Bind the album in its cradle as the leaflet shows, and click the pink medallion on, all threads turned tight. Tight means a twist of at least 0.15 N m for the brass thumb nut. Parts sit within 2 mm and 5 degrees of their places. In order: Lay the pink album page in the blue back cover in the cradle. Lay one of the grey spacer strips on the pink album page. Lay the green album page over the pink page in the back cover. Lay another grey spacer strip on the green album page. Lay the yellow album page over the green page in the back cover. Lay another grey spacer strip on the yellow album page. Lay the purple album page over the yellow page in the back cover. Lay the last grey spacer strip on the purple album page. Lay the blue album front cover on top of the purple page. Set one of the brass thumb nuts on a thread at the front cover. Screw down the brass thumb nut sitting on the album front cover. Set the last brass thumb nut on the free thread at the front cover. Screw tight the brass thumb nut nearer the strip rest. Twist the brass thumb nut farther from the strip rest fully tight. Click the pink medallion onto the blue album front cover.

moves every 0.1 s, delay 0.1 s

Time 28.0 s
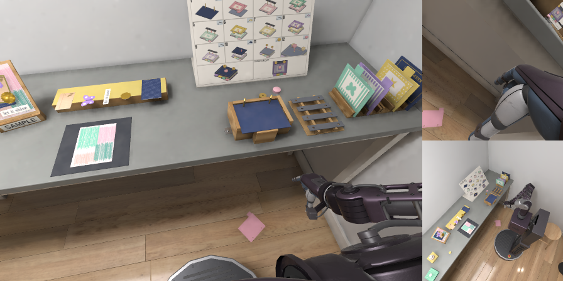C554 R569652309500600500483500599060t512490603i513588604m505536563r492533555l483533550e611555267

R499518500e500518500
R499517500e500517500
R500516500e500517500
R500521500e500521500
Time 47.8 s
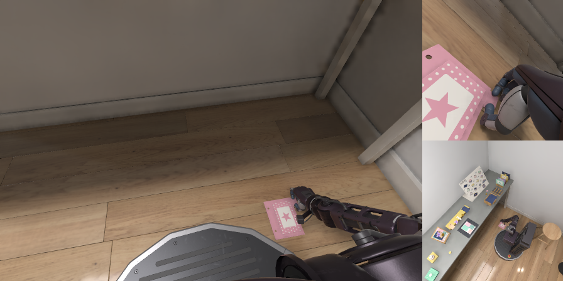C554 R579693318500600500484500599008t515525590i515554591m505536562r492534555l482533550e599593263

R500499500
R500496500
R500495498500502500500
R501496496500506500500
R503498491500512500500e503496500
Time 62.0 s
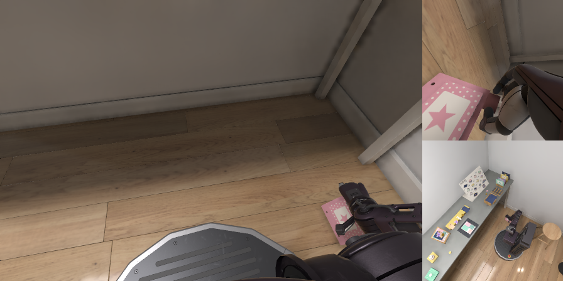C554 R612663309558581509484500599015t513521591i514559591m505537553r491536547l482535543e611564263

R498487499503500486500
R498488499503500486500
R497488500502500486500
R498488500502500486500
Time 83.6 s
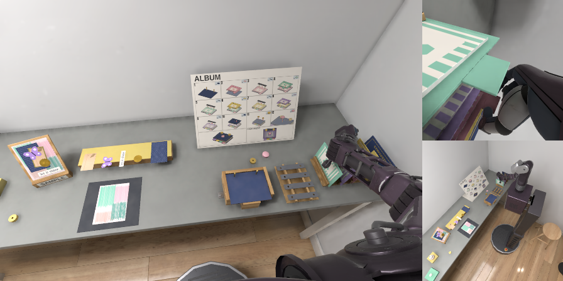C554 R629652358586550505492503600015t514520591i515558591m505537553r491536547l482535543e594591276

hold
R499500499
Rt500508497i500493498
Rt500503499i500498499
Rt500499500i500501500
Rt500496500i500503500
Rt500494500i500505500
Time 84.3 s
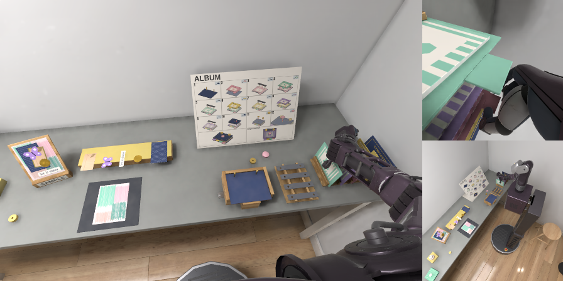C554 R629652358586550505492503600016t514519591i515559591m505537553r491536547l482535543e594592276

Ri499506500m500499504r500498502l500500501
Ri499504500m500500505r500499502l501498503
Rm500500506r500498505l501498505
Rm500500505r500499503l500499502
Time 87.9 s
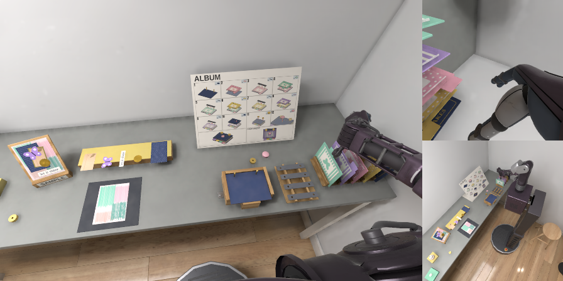C554 R629635358586550505492503600081t513489603i520586605m505590605r491534555l482533550e602580274

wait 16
R499497500503504502500t500507501i500498500m500495500
R499496501506508505500t500517501i500490500m500488500
R498497502510514508500t500516501m500488500e494506506
R498500503512518511500t500513500m500488500
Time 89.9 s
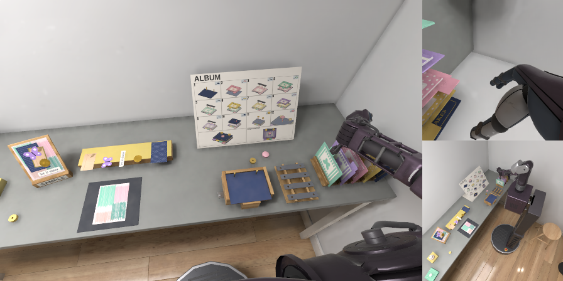C554 R629634359584554502500497600068t513500604i519579607m505582605r491534555l482533550e602581274

R499502504514520512500t500513500i501494499m500488500
R498502503514520512500t500514500i500490500m500488500
R498502502514520513500t500514500i500489500m500488500
R499502502515520513500t500511500i500489500m500488500
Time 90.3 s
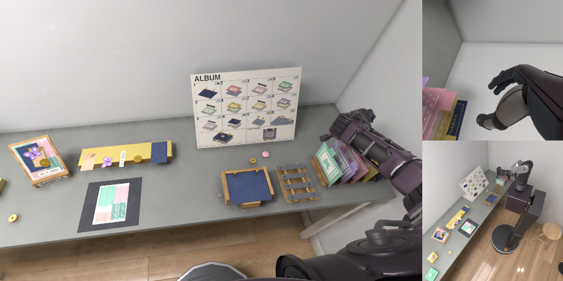C554 R628636360572569491530481594040t513516604i520569606m505568605r491534555l482533550e598586277

R500502501515519513500t500503500i500488500m500489500
R500501500516518514500t500502500i500494500m500495500
R500500499516517515500t500501500i500494500m500496500
R500501498516515515500t500505499i500498499m500498499
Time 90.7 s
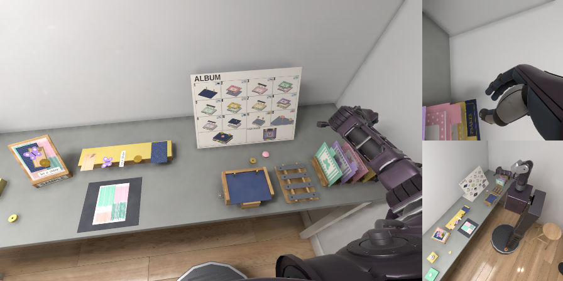C554 R628637360554584491558471576022t513522605i520557606m505557605r491534555l482533550e594590280

R501500497517514516500t500502500i500497500m500498500
R501500497518514516500t500505499i500496499m500497499
R501500496518513516500t500498500i500501500m500501500
R500500496518512516500t500499500i500501500m500501500
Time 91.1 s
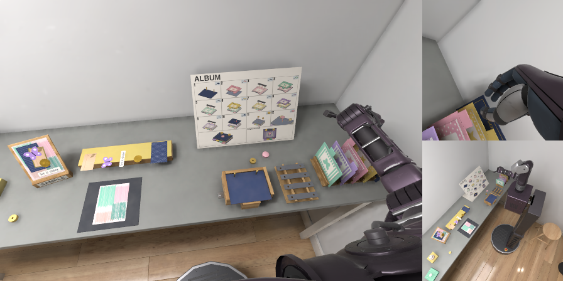C554 R628638360532594504579470553015t513526604i520553605m505554605r491534555l482533550e594591278

R501499495518512517500i500501500e507501486
R501500494519511517500
R501500494519511516500
R501501494519511516500
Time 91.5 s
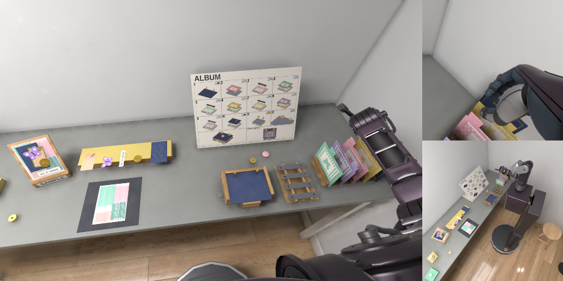C554 R628638359512596527592480532018t513524604i520555605m505555605r491534555l482533550e596592272

R501503495519511517500
R501505495518510515500
R499509496513508511500
R499512497508505506500
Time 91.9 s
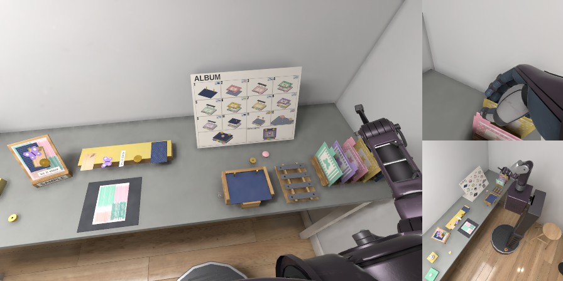C554 R628639358497586551599495514018t513524604i520554605m505555605r491534555l482533550e595597265

R499508499
hold
R499499500500500500500
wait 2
R498507500500499499500
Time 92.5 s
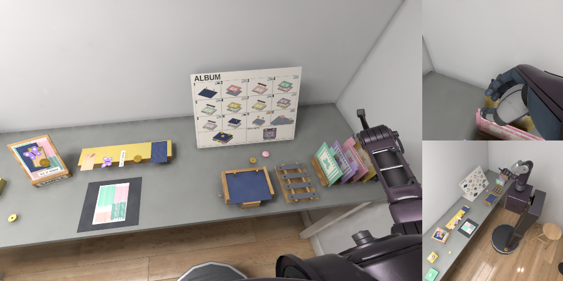C554 R628642357495584555599499511018t513524604i520554605m505555605r491534555l482533550e593600264

R497514500
R497517500500500498500
R497515500500500498500t500504500i500496500m500495500
R498510499
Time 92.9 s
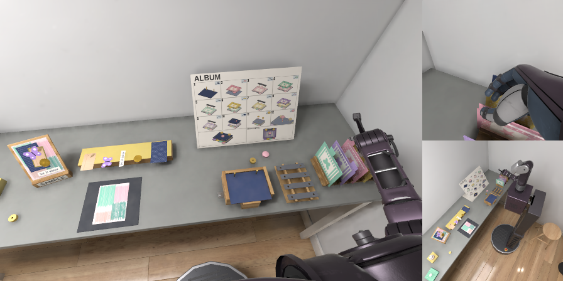C554 R628647357496584555599497512018t513524604i520554605m505555605r491534555l482533550e591602265

R499505499t500504500i500496500
Rt500504500i500496500m500495500
Ri500496500m500495500
Rt500503500i500496500m500495500
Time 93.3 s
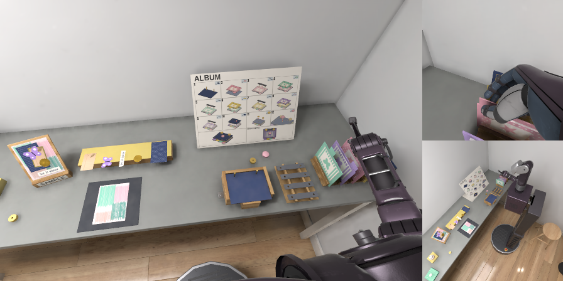C554 R627650357497584554599496512009t513529604i520550605m505550605r491534555l482533550e590603265

Rt500504500i500495500m500495500
Ri500495500m500495500
Rt500504500i500495500m500500499
Rt500506498i499497499m500496498
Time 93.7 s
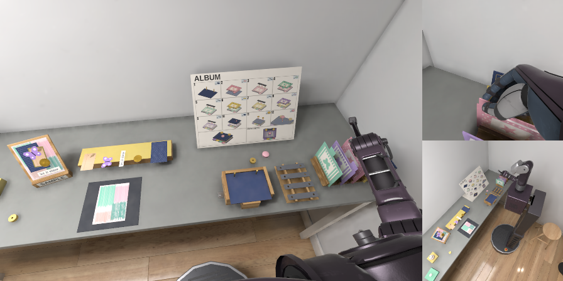C554 R627650357497584555599496512000t513532604i520545606m505545606r491534555l482533550e590603265

Rt503522490i497490495m499489494r500500498l501500498
Rt505534479i495483490m498482489
Rt506537474i495480488m497480486r500500497
R498495499i495480489m497480487l501500498
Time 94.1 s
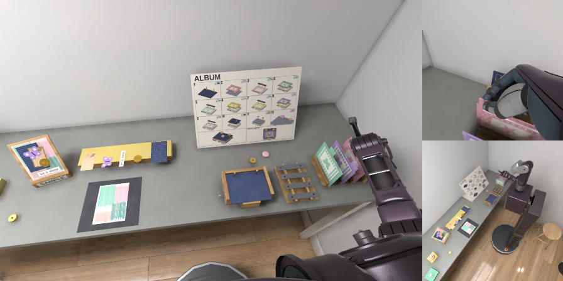C554 R627650357497584554599496512000t513535604i520544605m506544605r491534554l482533549e590603265

R498488499t506536475r500500498e506493498
R498480500r500500498l500500498
R498477499r500500498l500500498
R498470497502497501500
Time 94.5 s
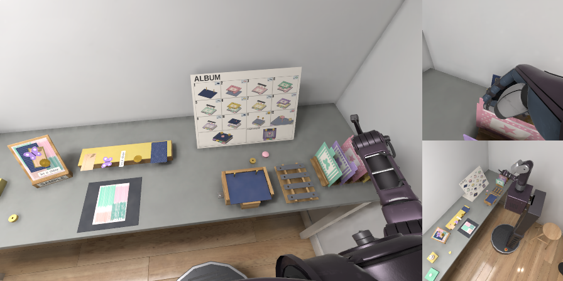C554 R627646357497584555599496512000t513535603i519544605m505544605r492534552l483533547e592601264

R499462494505493502500m498480486r500500498l500500498
R499453491509488504500
R498448488513483505500e526472465
R498446486515480506500i495479488r500501498l500501499
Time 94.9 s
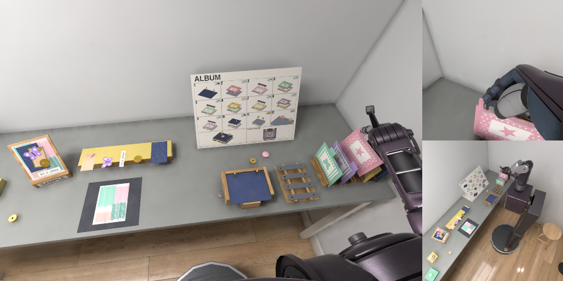C554 R627631355489580559598498521000t513536603i520544605m505544605r492534550l482533544e599595256

R497448487515479506500
R497455489514481506500
R496464492512485507500
R496474495510488509500
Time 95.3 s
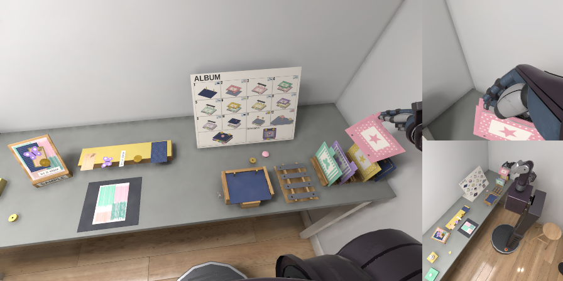C554 R625609351465564568588498547000t513536603i519544605m505544605r492535548l482534543e607582243

R494480498508490511500e504489495
R492485500507492513500e498504500
R489489501507493517500e495513503
R486494503507494521500
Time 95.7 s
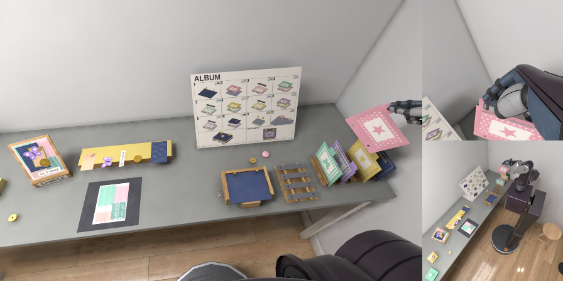C554 R623600349446549569580504560000t513536603i519544605m505544605r492535548l482534543e609578240

R483500505506495524500
R480506508504497527500
R479511510502499528500
R479516511501501529500
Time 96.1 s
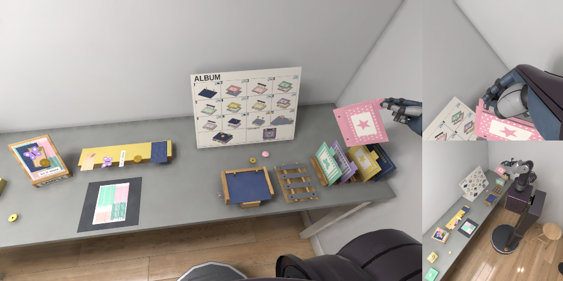C554 R616598351430522568571524566000t513536603i519544605m505544605r492535548l482534543e605586243

R479519511499502529500
R478521511498502528500
R478523511497502528500
R477524510496503528500
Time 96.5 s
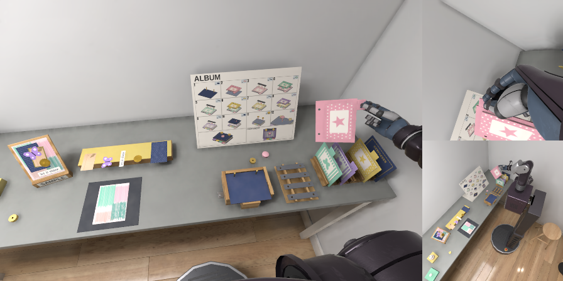C554 R608605356428492569557551565000t513536603i519544605m505544605r492535548l482534543e600595248

R475525508496504528500
R473526504495506527500e487515499
R471527499494507526500
R469527493493509525500
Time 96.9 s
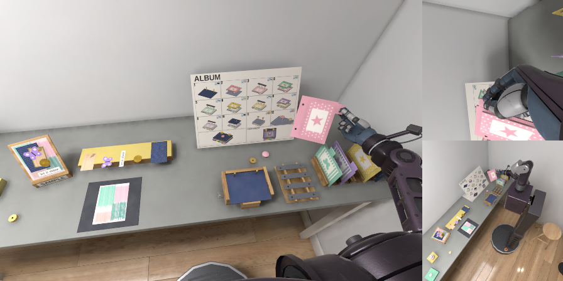C554 R599615360441469574535573559000t512536603i519544605m505544605r492535548l482534543e593603250

R467528487492511524500t506535476m498479486r500501499l500501499
R465528480491513522500
R463527473491515520500
R461526466490517517500
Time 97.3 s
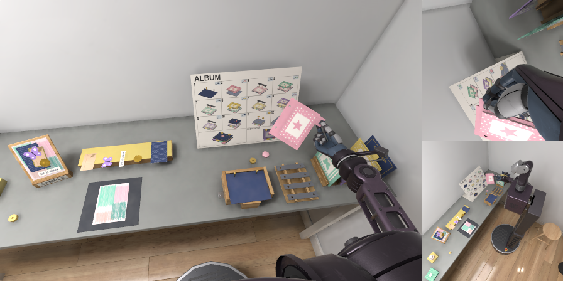C554 R585628354470461587513589544000t512536603i519544605m505544605r492535547l482535543e591605240

R462525461489518513500e508490484
R464523457487518508500e500498484
R465521454486517505500e491505481
R467519453486516503500e484511480
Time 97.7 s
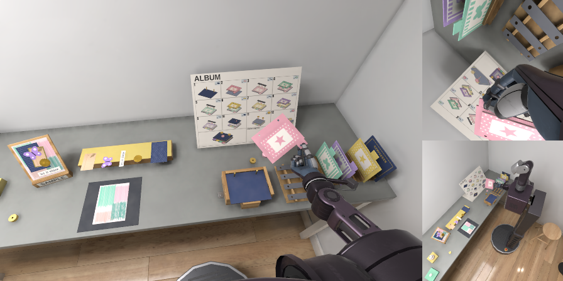C554 R572637340497471596506595529000t512536603i519544605m505544605r492535547l482535542e593603235

R468518454487517502500e475517477
R468518454487517502500e466521474
R468517455486517502500e456523471
R468518457486516502500
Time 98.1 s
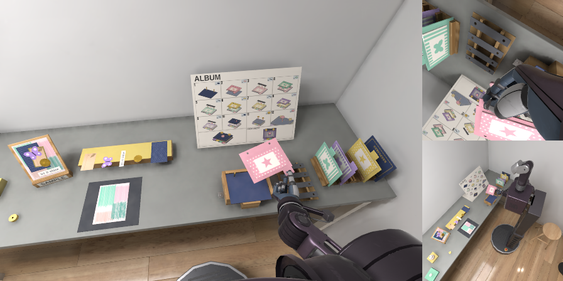C554 R558647318524493597506600506000t512536603i519544605m505544605r492535547l482535542e578611222

R470518460487515502500
R475517469490512501500e456511479
R484514484494508501500
R491511494497504501500
